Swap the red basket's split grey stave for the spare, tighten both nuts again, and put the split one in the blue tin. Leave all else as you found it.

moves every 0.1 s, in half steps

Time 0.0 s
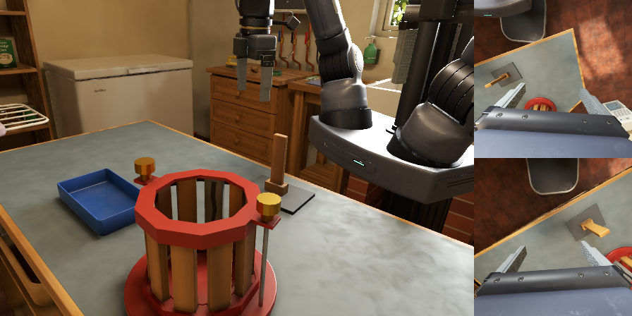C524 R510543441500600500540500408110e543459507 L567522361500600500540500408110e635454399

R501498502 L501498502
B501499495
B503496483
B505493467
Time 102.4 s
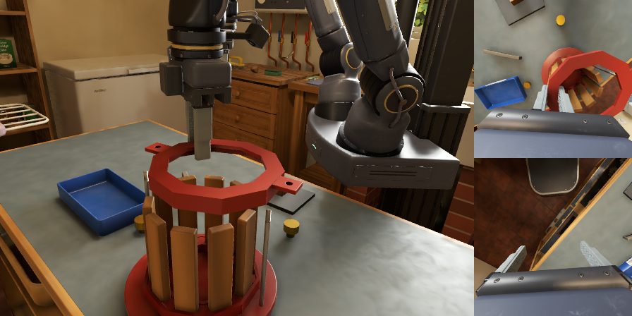C524 R492543498500600500499500400110e550459545 L487546357500600501542501409020e541468410

L476498503
hold
L502494501
hold
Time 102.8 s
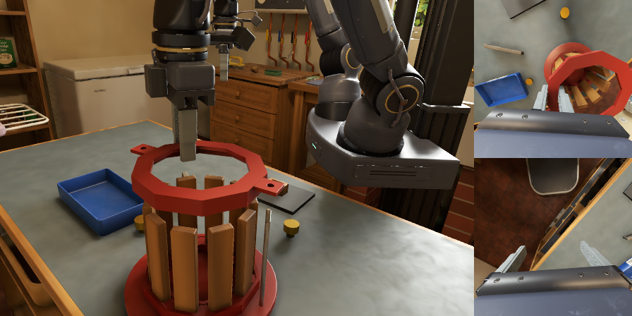C524 R492543498500600500499500400110e550459545 L483547358499600501542501409020e539470410

L502494501496498499500
hold
hold
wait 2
L502510501495502497500
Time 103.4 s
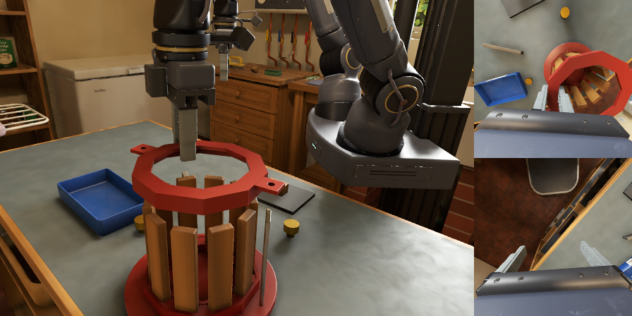C524 R492543498500600500499500400110e550459545 L483547358499600500543500410020e539470411

L504524501
L503528503
L502522501
L502518501e487508504
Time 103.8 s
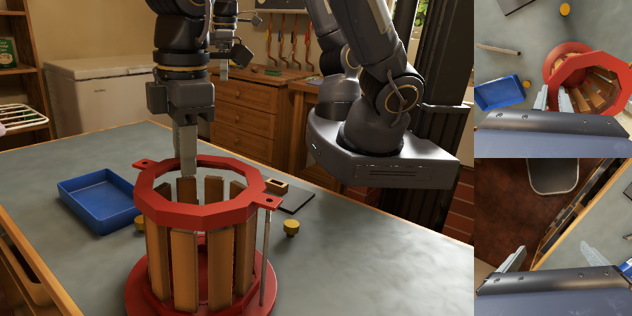C524 R492543498500600500499500400110e550459545 L483553358500600499542499409020e538471411

L502518501e487508504
L502516501e488508502
L504516501e490508501
L502506501
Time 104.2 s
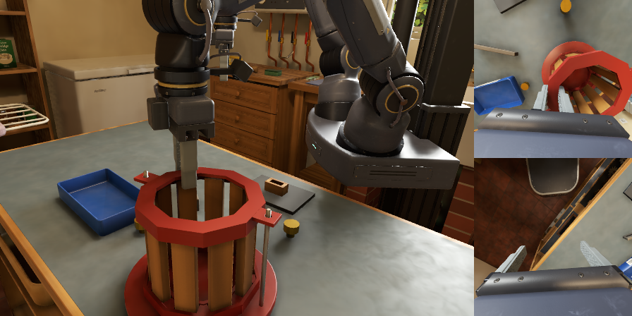C524 R492543498500600500499500400110e550459545 L483558358500600499542499409020e536473411

hold
hold
L502496501
L502500501500500500524
hold
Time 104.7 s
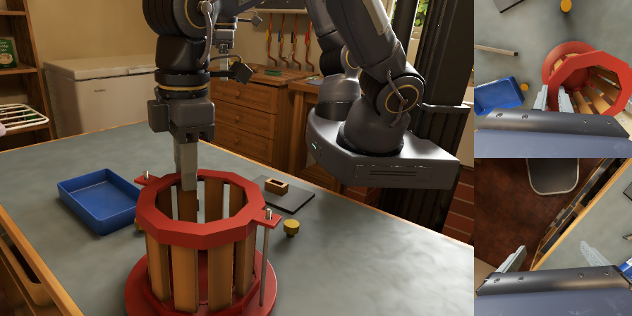C524 R492543498500600500499500400110e550459545 L483558358500600499542499409020e536473411

hold
hold
hold
hold
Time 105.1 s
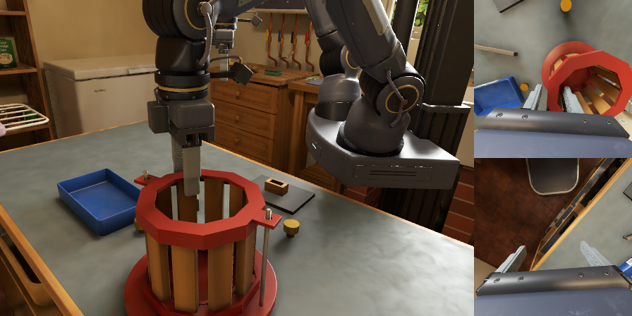C524 R492543498500600500499500400110e550459545 L483558357500600499542499409044e536473411

L502492501
L502472501
L503450503500496500500
L510438505500482500500
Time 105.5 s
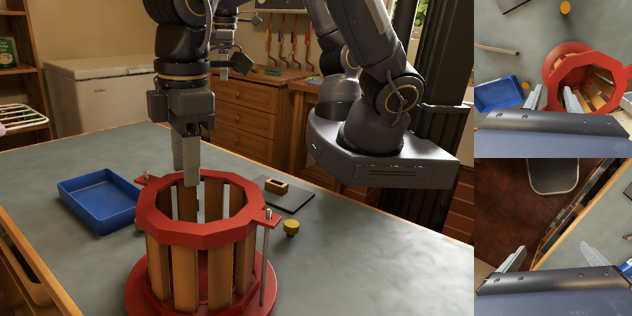C524 R492543498500600500499500400110e550459545 L484553358500600499543499410044e537471411

L521436508500464500500
L538452514500436500500
L552472520500412500500
L557484522501402502500e528470535
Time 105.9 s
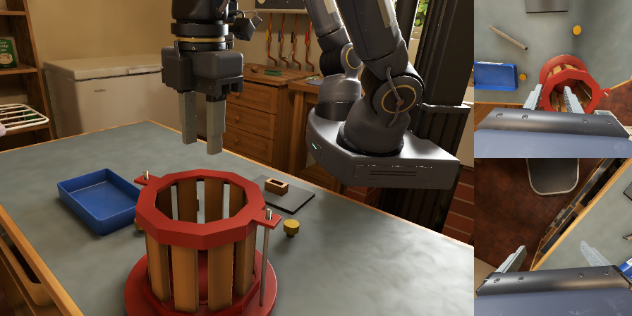C524 R492543498500600500499500400110e549459545 L490543360501600499577499437044e543465415

L556488520501400502500
L555496521500400500500
L556508520500398500500
L556522520500400500500
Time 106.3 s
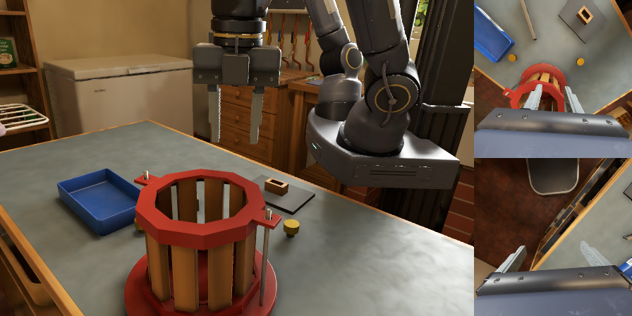C524 R492543498500600500499500400110e549459545 L502543364500600499600500505044e549460423

L556536520500402500500e498494536
L555552521500404500500
L553566522502402499500
L555580521502400499500
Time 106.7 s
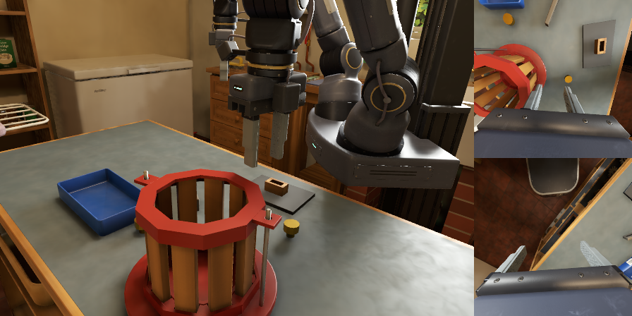C524 R492543498500600500499500400110e549459545 L513554368500600500571500570044e547460430

L556588518500400500500
L553584517500408500500
L547576517500418500500
L536556514500438500500
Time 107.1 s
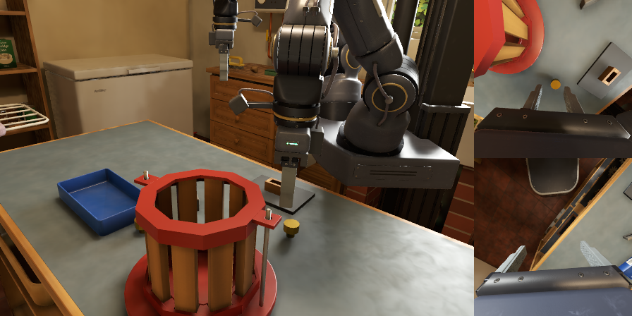C524 R492543498500600500499500400110e549459545 L524572372500600500511500599044e538465432

L524538509500458500500
L512516505500480500500
hold
L502498501
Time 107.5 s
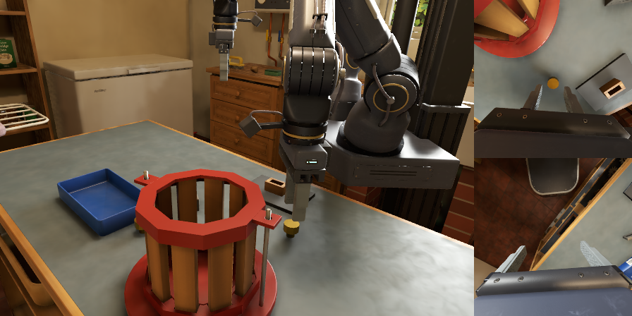C524 R492543498500600500499500400110e549459545 L527577373500600500491500600044e535468432

hold
hold
L501520502
L501544502
L500552500
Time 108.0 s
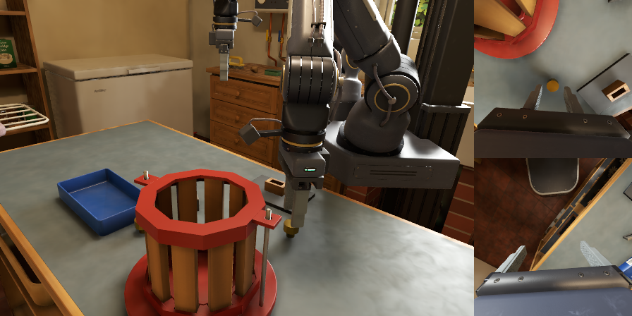C524 R492543498500600500499500400110e549459545 L527582373500600500491500600044e533470430

L500544500
L502524501
hold
L502498501
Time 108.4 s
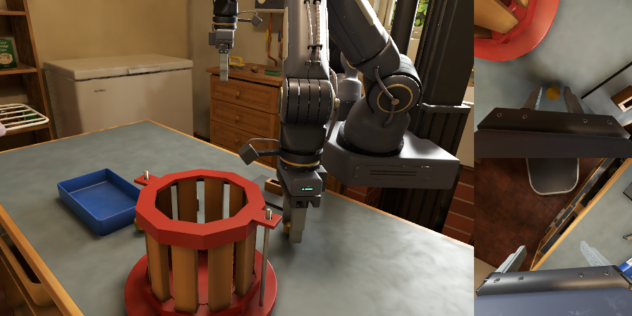C524 R492543498500600500499500400110e549459545 L527588373500600500491500600044e530472426

hold
L501498502498500501472
L501498502
hold
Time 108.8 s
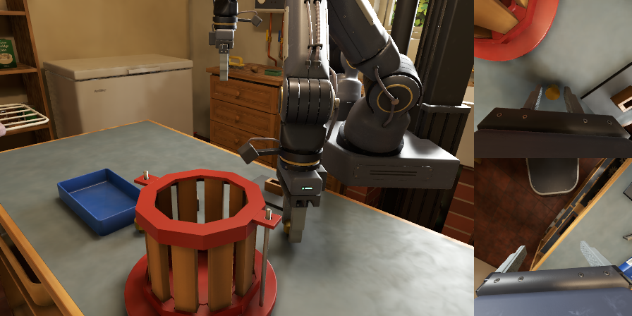C524 R492543498500600500499500400110e549459545 L527588373500600500491500600044e530472427

hold
hold
hold
L502496499
L501480498
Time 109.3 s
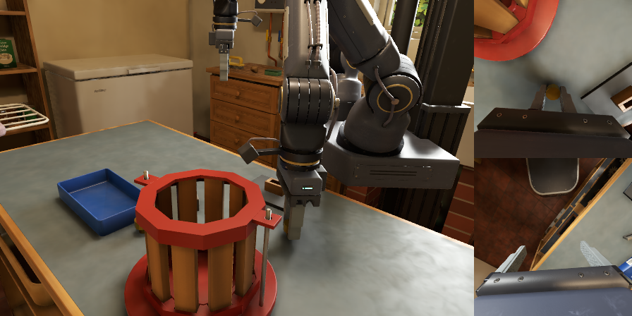C524 R492543498500600500499500400110e549459545 L527588373500600500491500600026e531472427

L499458496
L496442487500496500500e511488522
L491434469500494500500e507494515
L482426449500492500500
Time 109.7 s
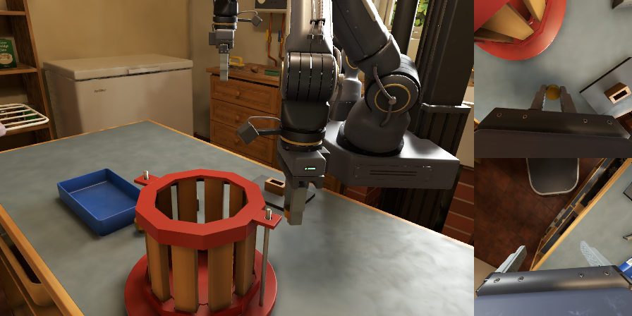C524 R492543498500600500499500400110e549459545 L525577369500600499489501599026e533470430

L478420434502488499500
L477414424500486500500
L475416424500486500500
L474414422500486500500
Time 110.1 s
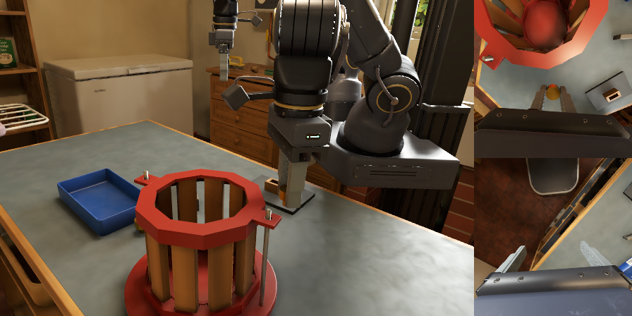C524 R492543498500600500499500400110e550459545 L520560354500600500480500598026e533471425

L474420422500486500500
L473432420499486502500
L475448424499486502500
L480468441498490501500
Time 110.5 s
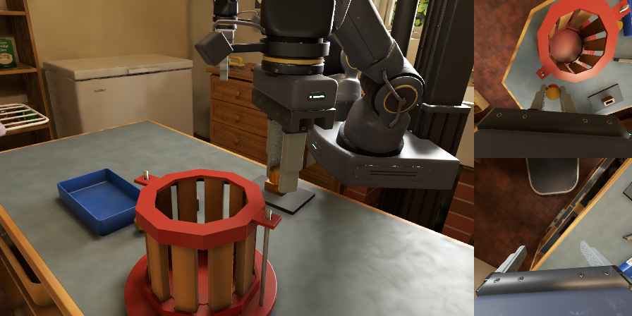C524 R492543498500600500499500400110e550459545 L514545337500600500470500595026e532476413

L486486460500494500500
L494494479
hold
hold
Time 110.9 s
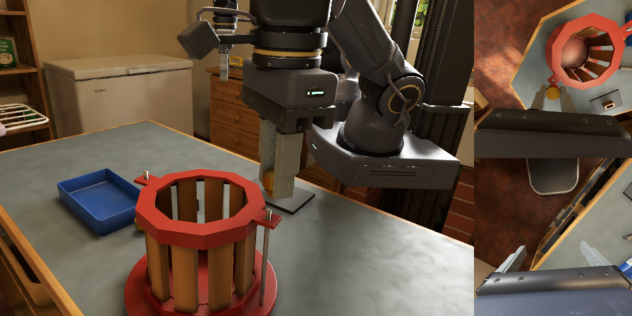C524 R492543498500600500499500400110e550459545 L512544331500600500467500594026e531479407

hold
hold
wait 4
L499504502498478501500
L496510501498458501500
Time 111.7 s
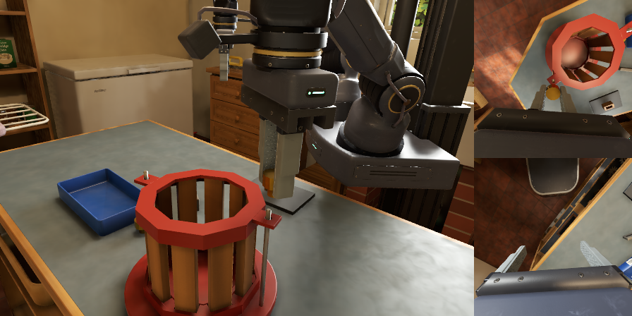C524 R492543498500600500499500400110e550459545 L512544331500600500462500592026e530479407

L496514501500458500500
L498514501500470500500e484518501
L501514502500482500500
L502514501
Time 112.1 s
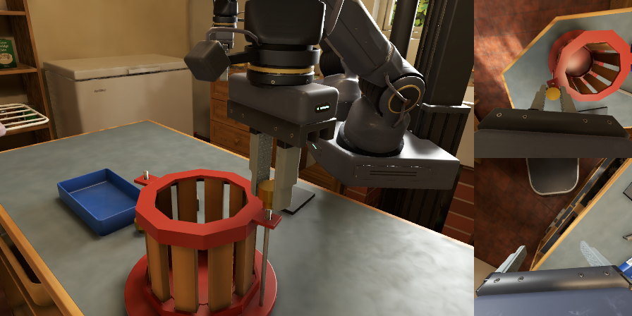C524 R492543498500600500499500400110e550459545 L511548331500600500441500581026e527483408

L502512501
L501512502
hold
L502500501
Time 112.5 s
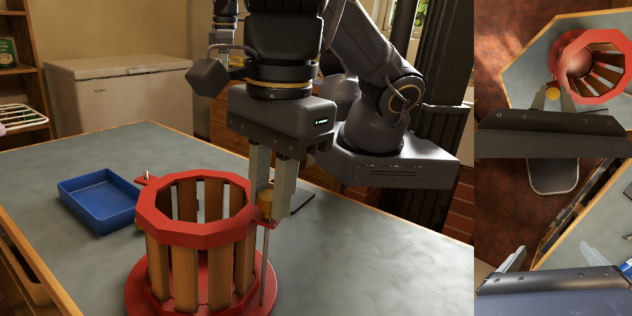C524 R492543498500600500499500400110e550459545 L511551331500600500441500581026e527483407

hold
hold
L502498501498546501500
L502498501498592501500
L502498501498612501500e519482492
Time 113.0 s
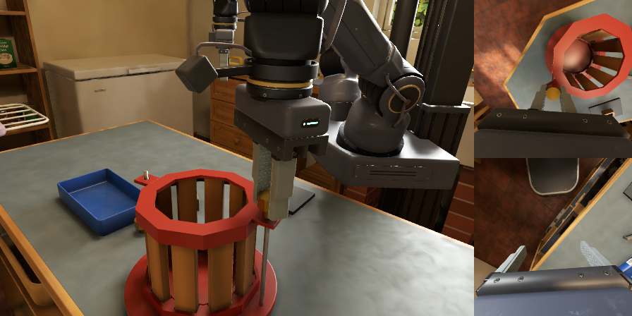C524 R492543498500600500499500400110e549459545 L511551331500600500470500595026e529481407

L502498501498614501500
L501498502498614501500
L501498504500612500500
L501498504500612500500
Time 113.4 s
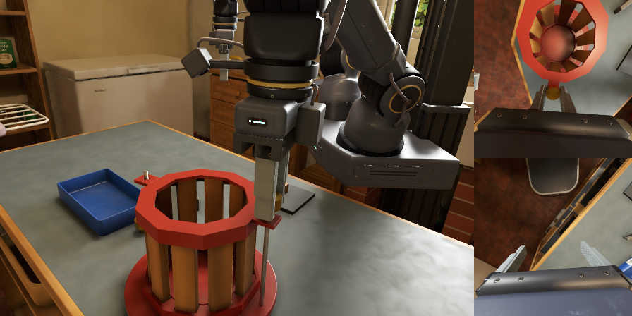C524 R492543498500600500499500400110e549459545 L511551331500600500550500587026e534477405

L501498504500616500500e520486490
L501498504500616500500
L503498503500612500500
L503498503500614500500
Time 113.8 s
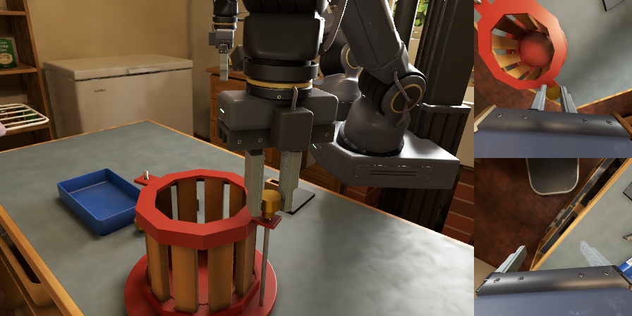C524 R492543498500600500499500400110e549459545 L511551331500600500598500520026e539474402

L503498503500612500500
L503498503500614500500
L504498505500614500500e518494490
L504498505500614500500
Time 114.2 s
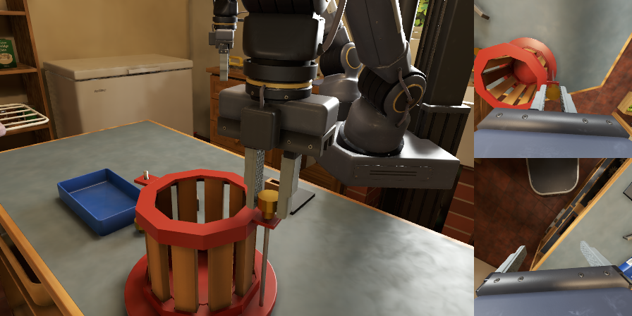C524 R492543498500600500499500400110e549459545 L511551331500600500581500441026e544472400

L504498505500614500500
L503498503500612500500
L503498503500612500500
L503498503498612501500
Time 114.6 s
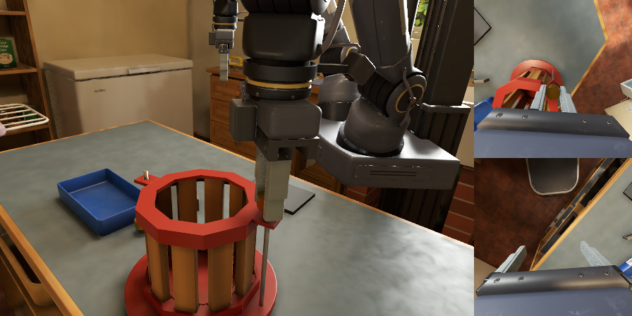C524 R492543498500600500499500400110e550459545 L511551331500600500510500401026e549471397

L503498503498614501500
L503498503498614501500e512498492
L503498503498614501500
L503498503498614501500
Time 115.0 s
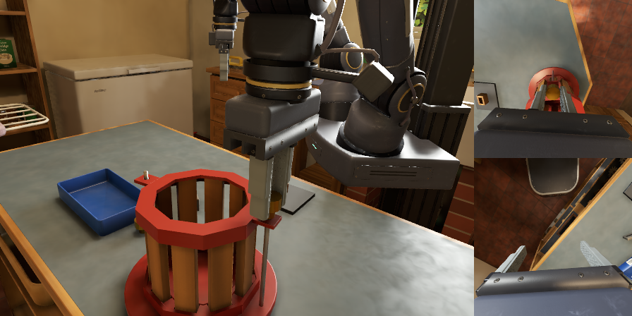C524 R492543498500600500499500400110e550459545 L511551331500600500432500427026e552470395

L502498501498604501500
L502498501498568501500
L502498501498526501500
hold
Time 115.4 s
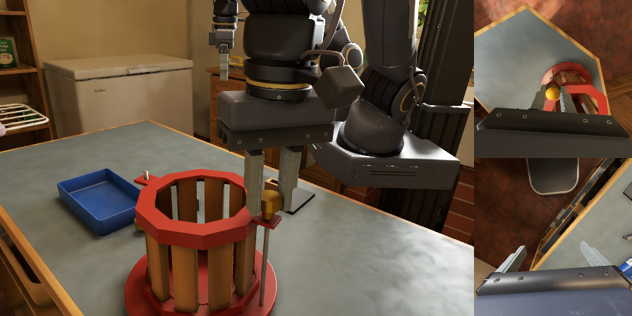C524 R492543498500600500499500400110e550459545 L511551331500600500405500468026e554470393

hold
L502498501500494500512
L502498501500482500500
L502498501498444501500
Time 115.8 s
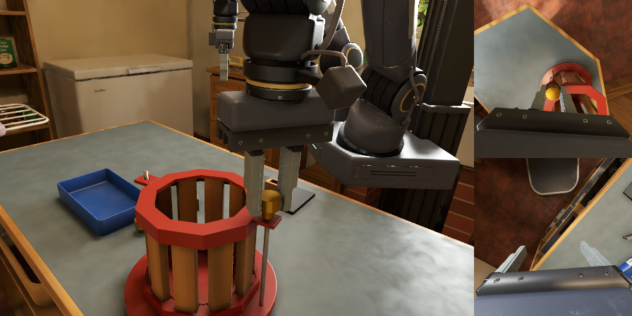C524 R492543498500600500499500400110e550459545 L511551331500600500407500463027e554470393

L502498501498408501500
L501498504500392500500
L502498501500388500500
L501498502501388502500e477504513
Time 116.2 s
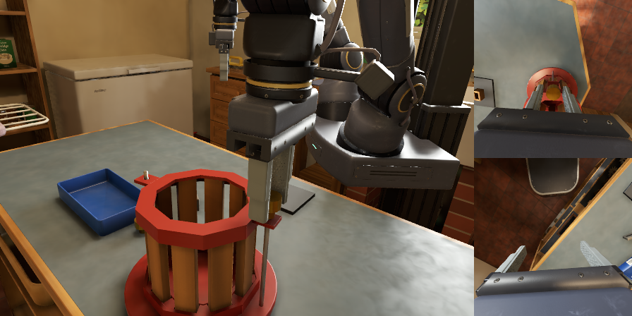C524 R492543498500600500499500400110e549459545 L511551331500600499456500410038e552470395

L502498501501386502500
L503498503500386500500
L503498503500388500500
L501498504500386500500
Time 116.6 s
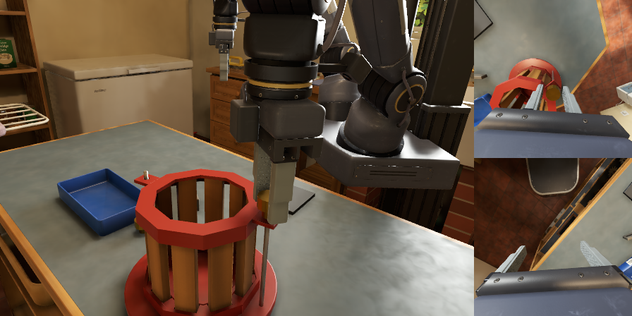C524 R492543498500600500499500400110e549459545 L511551331500600499537499407038e547471398

L502498501501390502500
L502498501501390502500e474510512
L502498501501386502500
L501498502500388500500
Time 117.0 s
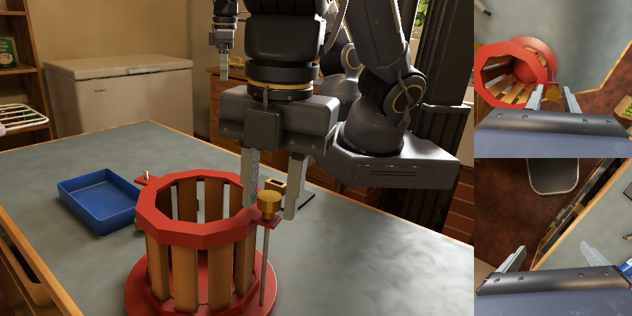C524 R492543498500600500499500400110e550459545 L511551331500600499593500463038e543472401

L502498501502386499500
L502498501500388500500
L502498501500388500500e472514513
L503498503501386502500
